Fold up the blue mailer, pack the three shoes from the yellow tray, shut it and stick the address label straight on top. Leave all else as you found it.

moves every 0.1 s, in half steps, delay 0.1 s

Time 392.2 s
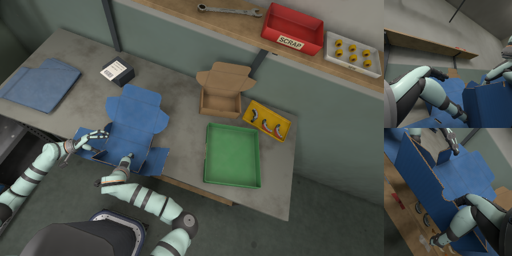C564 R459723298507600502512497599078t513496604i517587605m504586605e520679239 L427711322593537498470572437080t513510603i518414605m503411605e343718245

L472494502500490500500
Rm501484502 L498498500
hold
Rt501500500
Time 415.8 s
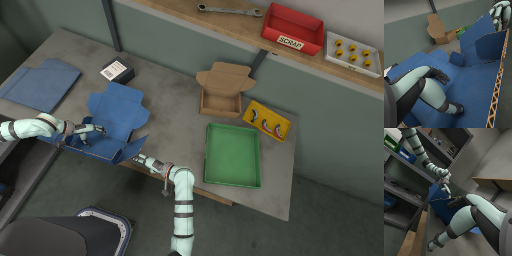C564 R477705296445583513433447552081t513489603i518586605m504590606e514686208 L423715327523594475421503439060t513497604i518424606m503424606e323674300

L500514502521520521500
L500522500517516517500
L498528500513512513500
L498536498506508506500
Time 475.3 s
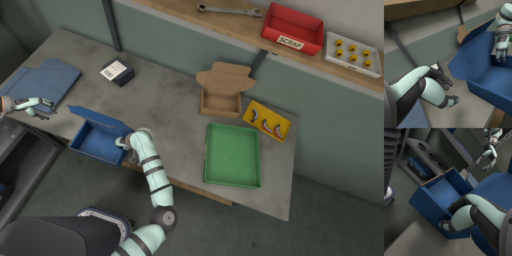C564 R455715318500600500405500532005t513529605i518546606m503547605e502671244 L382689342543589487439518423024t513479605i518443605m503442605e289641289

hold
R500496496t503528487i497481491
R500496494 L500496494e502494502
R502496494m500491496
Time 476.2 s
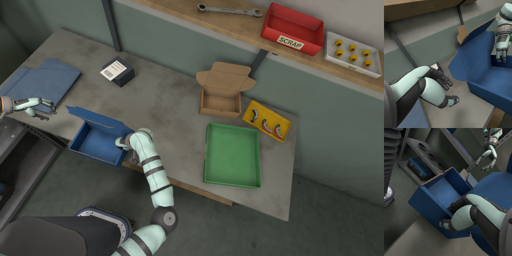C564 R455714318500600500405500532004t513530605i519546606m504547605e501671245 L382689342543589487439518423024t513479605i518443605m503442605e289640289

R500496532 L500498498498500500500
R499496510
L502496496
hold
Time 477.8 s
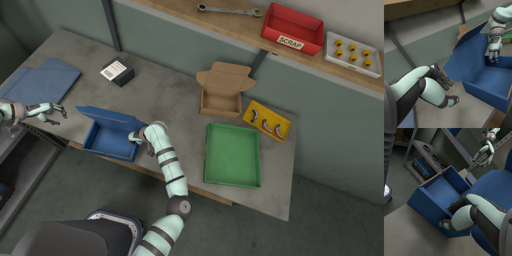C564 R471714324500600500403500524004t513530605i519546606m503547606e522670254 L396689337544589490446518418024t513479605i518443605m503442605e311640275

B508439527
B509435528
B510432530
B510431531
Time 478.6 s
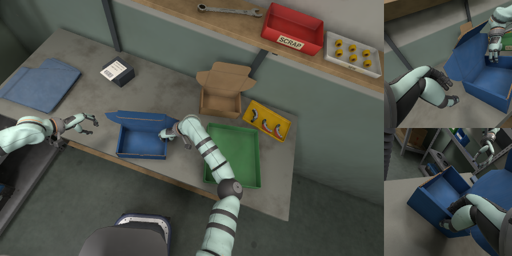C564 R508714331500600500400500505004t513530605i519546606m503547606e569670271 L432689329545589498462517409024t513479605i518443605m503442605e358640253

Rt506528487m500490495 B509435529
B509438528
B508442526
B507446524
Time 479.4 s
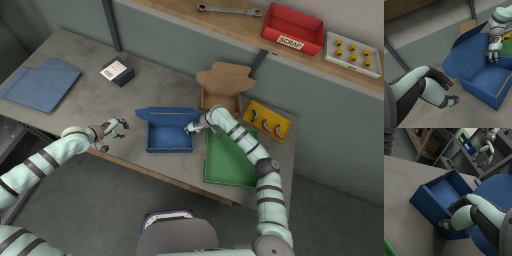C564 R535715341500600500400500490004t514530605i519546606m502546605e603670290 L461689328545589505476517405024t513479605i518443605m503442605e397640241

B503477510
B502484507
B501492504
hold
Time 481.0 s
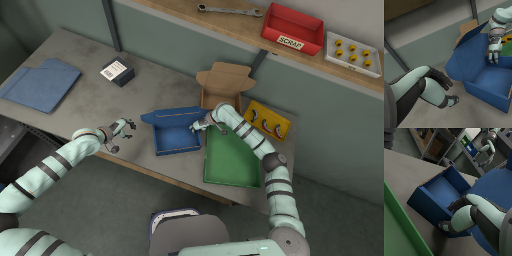C564 R538714343500600500401500488012t513526605i519550606m502550605e609670293 L464689328545589506478517404024t513479605i518443605m503442605e403640240

R505428492500502500500t500492500m501510500
R515420487500506500500t500496500m501506500
R535436491500518502500
R558456496500530504500i499501500
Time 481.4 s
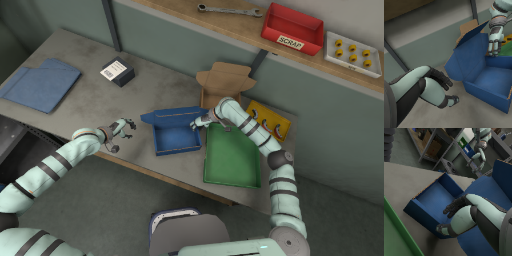C564 R542699341500600500400500495028t513519605i518559606m503560605e616663293 L464689328545589506478517404024t513479605i518443605m503442605e403640240

R572470499500536506500
R574474501500538504500
R574474501500538504500
R574474501500538504500
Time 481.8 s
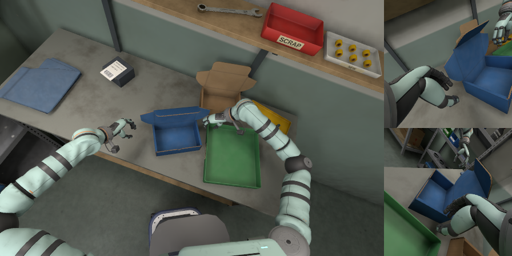C564 R555694342497600501402497520028t513519605i518559606m503560605e632660285 L464689328545589506478517404024t513479605i518443605m503442605e403640240

R575482509504532502500
R580492520508522499500
R585504536514512497500
R590516548520506495500
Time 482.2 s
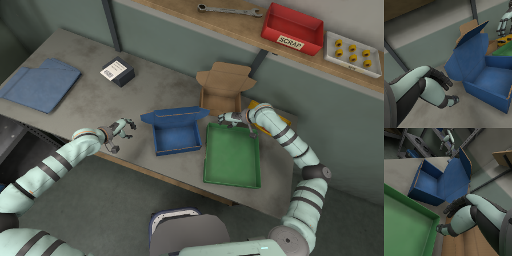C564 R575692346497600508409494540028t513519605i518559606m503560605e642658278 L464689328545589506478517404024t513479605i518443605m503442605e403640240

R592520552522504494500
R594520554522504492500
R592518552522502492500
R592518552522502492500
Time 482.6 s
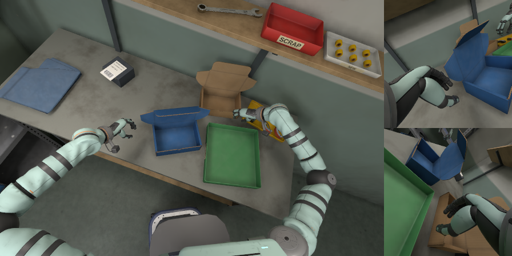C564 R595696359502597524409492541028t513519605i518559606m503560605e645661274 L464689328545589506478517404024t513479605i518443605m503442605e403640240

R592518552524504492500
R590520552524504492500
R588520552522504492500
R582518548520502493500
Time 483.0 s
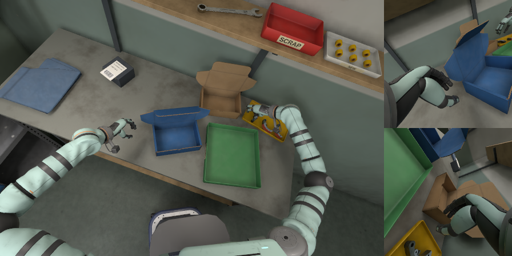C564 R613701369506593537410489542028t513519605i518559606m503560605e643665274 L464689328545589506478517404024t513479605i518443605m503442605e403640240

R548508529512502495500
R515500507
hold
hold
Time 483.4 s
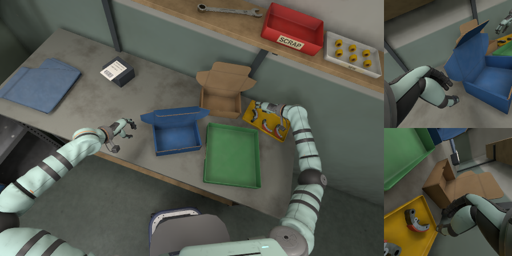C564 R623703375509590543410489542028t513519605i518559606m503560605e641667276 L464689328545589506478517404024t513479605i518443605m503442605e403640240

R498496498502500500500
hold
R502508500502494496500
R506526504503482488500
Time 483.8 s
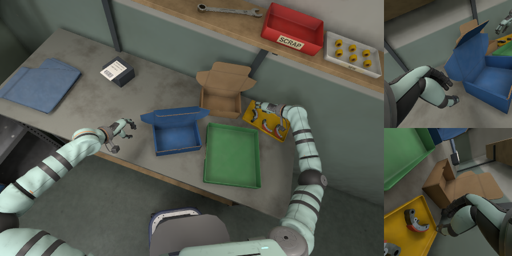C564 R623703375509589544410489541028t513519605i518559606m503560605e641667276 L464689328545589506478517404024t513479605i518443605m503442605e403640240

R508538505505474484500
R511542507507472481500
R510542505507474483500
R508540503505478486500
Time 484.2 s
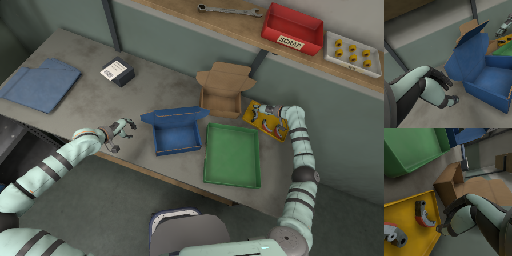C564 R625713377511586550402500521028t513519605i518559606m503560605e633669281 L464689328545589506478517404024t513479605i518443605m503442605e403640240

R506538502503486490500
R502536498502494494500
R500528496500498498500
hold
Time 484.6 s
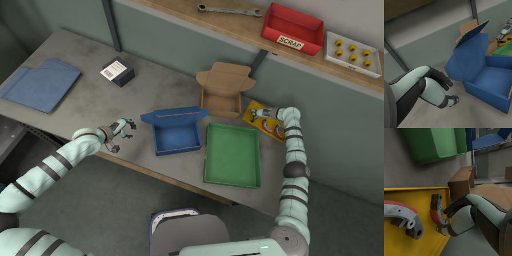C564 R626722378511585552401504514028t513519605i518559606m503560605e627671285 L464689328545589506478517404024t513479605i518443605m503442605e403640240

hold
R500498496
Rt499507500i500493500m500495500
hold
Rt500507500i500493500m500495500
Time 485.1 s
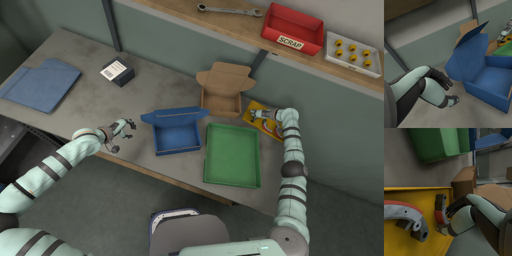C564 R626722378511585552401504514023t513522605i517557606m503557605e627671285 L464689328545589506478517404024t513479605i518443605m503442605e403640240

Rt500501499i501492499m500495500
Ri501493499m500499500
Ri500493499
Rt501510498i500496499m501497499
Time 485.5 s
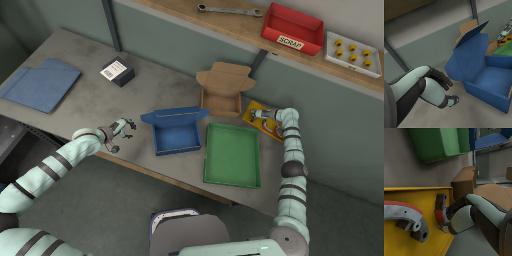C564 R626722378511585552401504514015t513523605i518549606m503553606e627671285 L464689328545589506478517404024t513479605i518443605m503442605e403640240

Rt502523492i499489495m501493497
Rt504533485i499483491m501490495
Rt504533484i499480489m500490495
Rt503525490i500483493m500492497
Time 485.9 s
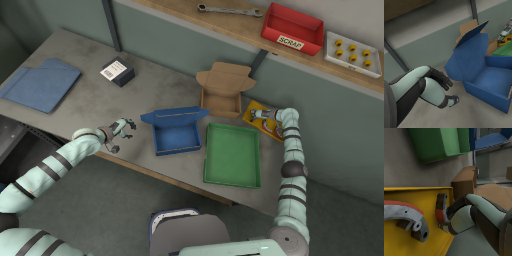C564 R626722378511585552401504514010t513527604i515549605m504552604e627671285 L464689328545589506478517404024t513479605i518443605m503442605e403640240

Rt502521492i502484493m500494498
hold
hold
Rt502523491i499483493m500493497
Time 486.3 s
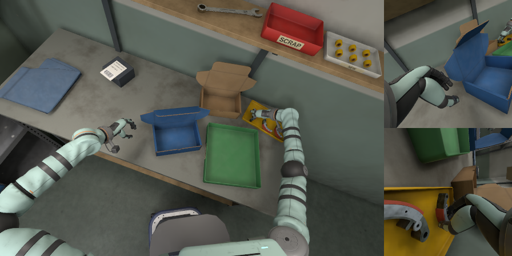C564 R626722378511585552401504514011t513527604i518549605m504552605e627671285 L464689328545589506478517404024t513479605i518443605m503442605e403640240

R500484494t503528487i498481491m500491496
R499460490t503531485i498479490m500490496
R497430484t502525490i497484493m500492497e543482479
R496408474t501522491i497485494e552472472
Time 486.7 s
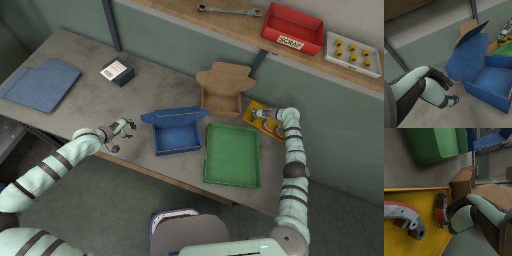C564 R626714377511585552401505514011t514527604i519549605m504552605e633669281 L464689328545589506478517404024t513479605i518443605m503442605e403640240

R494420474t502525489i498483492m500491496e538474477
R497458484t502528487i497481490m500490495e516486493
R498488496t503530485i498478489m500489495
hold
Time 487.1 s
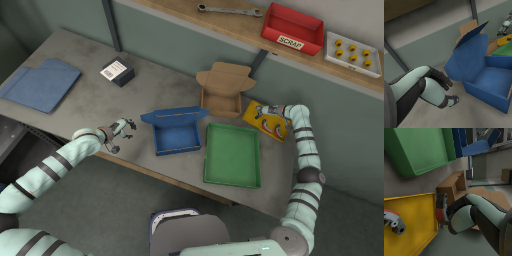C564 R625704374511585552401505514010t513527604i518549605m503552605e639666278 L464689328545589506478517404024t513479605i518443605m503442605e403640240

Ri498479490
R500494496
hold
R500492494
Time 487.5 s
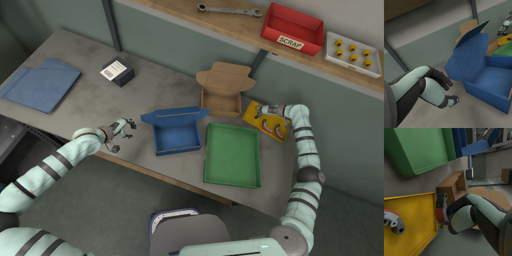C564 R625705374511585552401504514010t514528604i518549605m503552605e639666278 L464689328545589506478517404024t513479605i518443605m503442605e403640240

hold
hold
hold
R462474479496498502500
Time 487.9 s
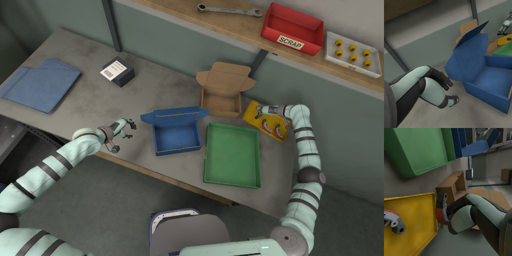C564 R625704374511585552401504514010t514528604i518549605m503552605e639666278 L464689328545589506478517404024t513479605i518443605m503442605e403640240

R427456457490498505500
R412456448488496505500
R408462448488496505500
R406474448488496505500
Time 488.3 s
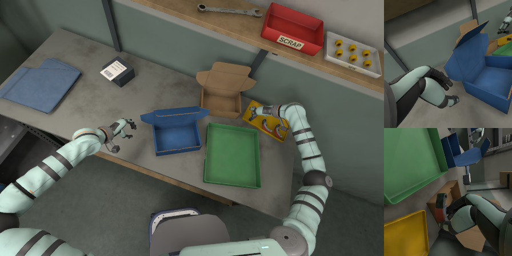C564 R608696364508588546401503512010t514528604i519549605m503552605e644663274 L464689328545589506478517404024t513479605i518443605m503442605e403640240

R406486448488496505500
R406490448486496507500
R406490446486496507500
R404488447488496505500
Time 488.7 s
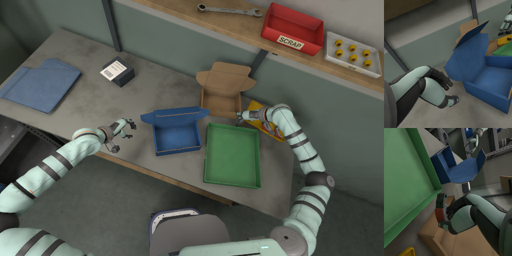C564 R585694352503593537400500509010t514528604i519549605m503552605e644662274 L464689328545589506478517404024t513479605i518443605m503442605e403640240

R404488447488496505500
R404490447488496505500e478496524
R404490451490496505500e472498528
R401494461494496502500e460506533
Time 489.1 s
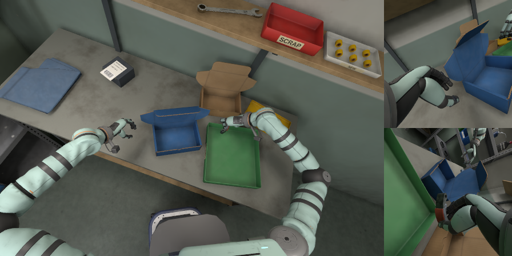C564 R563693342500595530400498506010t514528604i519549605m503552605e640661279 L464689328545589506478517404024t513479605i518443605m503442605e403640240

R396500469502496500500e449512538
R394502477508496499500
R394504481510496497500
R395504483510496495500
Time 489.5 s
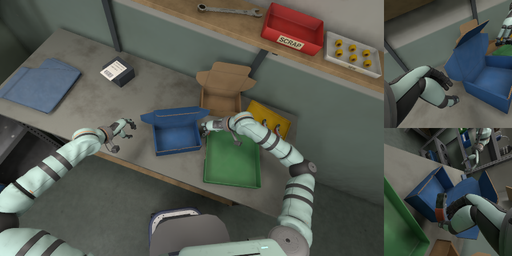C564 R540695338501594535400500504010t514528604i519549605m503552605e627664287 L464689328545589506478517404024t513479605i518443605m503442605e403640240

R395504483510494497500t502530486i498478489m501489495
R395504483512494497500
R395506483512496497500
R397508483510496497500
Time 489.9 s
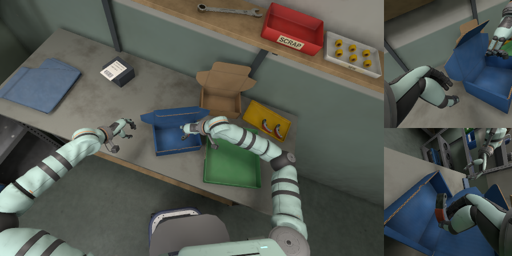C564 R516697335503591542400503500010t513528604i517549605m504552605e609666294 L464689328545589506478517404024t513479605i518443605m503442605e403640240

R405516485510496497500
R431546491508498497500
R458574499
R476584504
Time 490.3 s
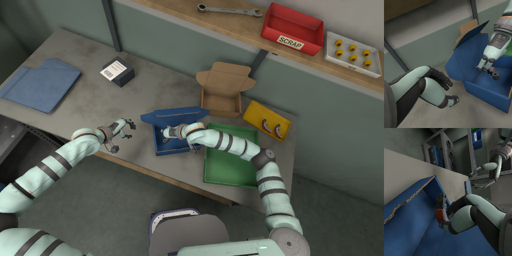C564 R502709335504589546400505499010t512528604i517549605m504552605e594671295 L464689328545589506478517404024t513479605i518443605m503442605e403640240

R488578503
R496558500
R500536498t502523490i499483492m500492496
R504516498t500508498i500494498m500497499
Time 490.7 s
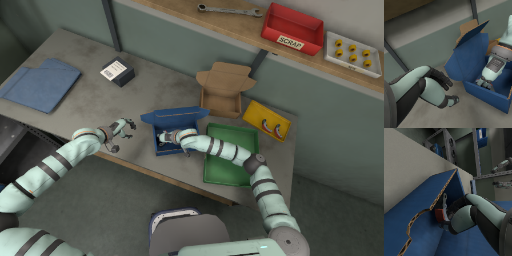C564 R501721335504589546400505499010t512528604i513550605m504551604e591679292 L464689328545589506478517404024t513479605i518443605m503442605e403640240

R504504498t500499500i502500500m500501500
Rt500499500i503501500m500502501
Rt500499500i501502500m500502500
Rt500499500i500502500m500503500
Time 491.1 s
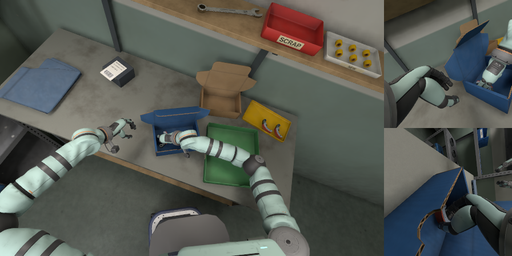C564 R501721335504589546400504499015t512525605i517552606m504554605e591679292 L464689328545589506478517404024t513479605i518443605m503442605e403640240

Rt500495500i500506500m500506500
Rt500494500i501507500m500507500
Rm500504500
Rm500501500
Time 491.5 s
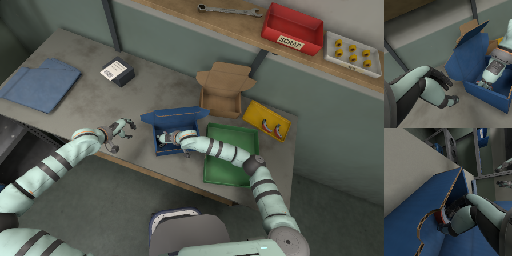C564 R501721335504589546400504499028t512519604i518559606m504560605e591679292 L464689328545589506478517404024t513479605i518443605m503442605e403640240

hold
R502496498
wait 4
R504498500
hold
hold
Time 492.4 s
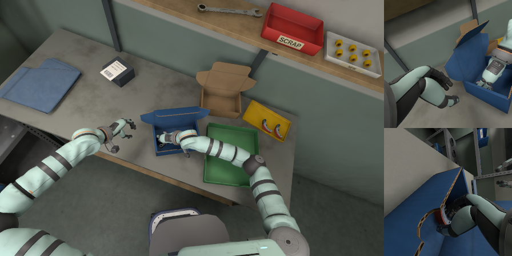C564 R501721335503589546400504499028t512519604i518559606m504560605e591679292 L464689328545589506478517404024t513479605i518443605m503442605e403640240

hold
R506450498
R512406495
R526398492
R544412493498502500500
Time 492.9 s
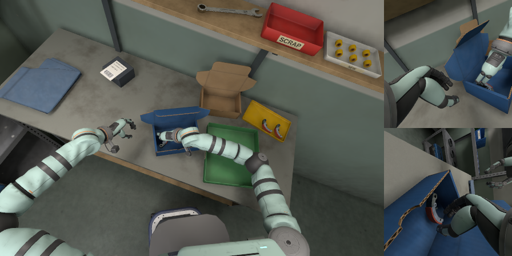C564 R504706335503589546400504499028t512519605i518559606m504560605e595672295 L464689328545589506478517404024t513479605i518443605m503442605e403640240

R572440501494502502500
R597468509490502505500
R611482514488504505500
R613486514488504505500
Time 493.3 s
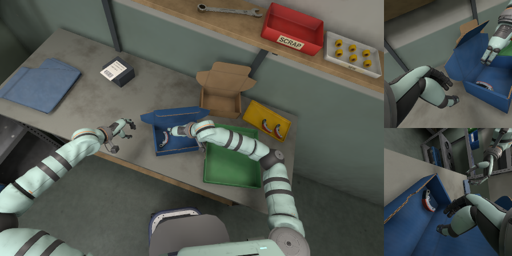C564 R522698336502591541400502501028t512519605i518559606m504560605e612666293 L464689328545589506478517404024t513479605i518443605m503442605e403640240

R613486512488504505500
R613486512488504503500
R611486514488504503500
R611486514490504505500e565492459
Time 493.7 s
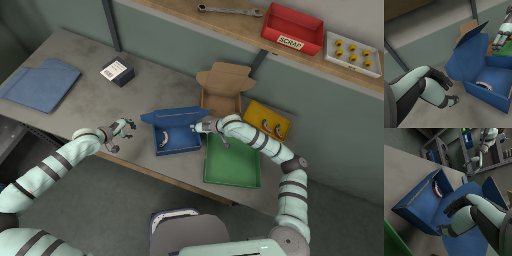C564 R543695338500594534400499503028t512519605i518559606m504560605e630663286 L464689328545589506478517404024t513479605i518443605m503442605e403640240

R613490516492502503500
R612496518496498500500
R608502522502492500500
R608508524508488497500
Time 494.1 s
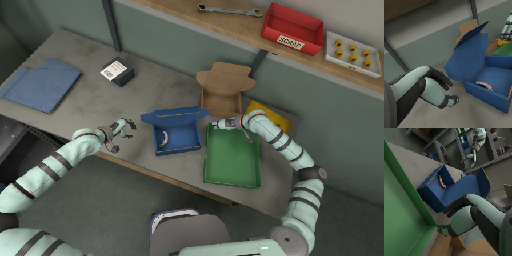C564 R568694342498595530400497503028t512519605i518559606m504560605e642661276 L464689328545589506478517404024t513479605i518443605m503442605e403640240

R606512525510486497500
R606512525510486497500
R608512526510486495500
R606512527512486495500
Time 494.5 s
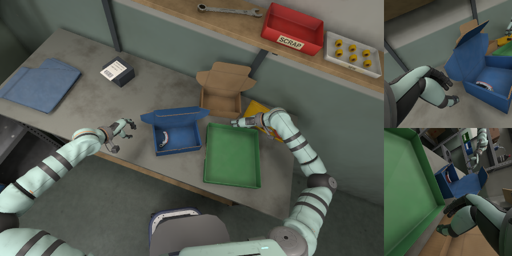C564 R591697348495593537400498492028t512519605i518559606m504560605e647662271 L464689328545589506478517404024t513479605i518443605m503442605e403640240

R606512525512486497500
R606510525510486497500
R606510525510486495500
R604512527510486495500
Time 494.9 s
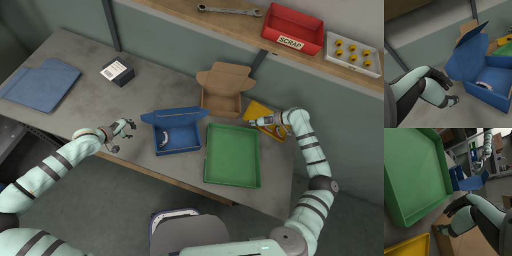C564 R615700354492590543402500481028t512519605i518559606m504560605e647663271 L464689328545589506478517404024t513479605i518443605m503442605e403640240

R602512527510486495500
R592510524510488495500
R555504512506492496500
hold
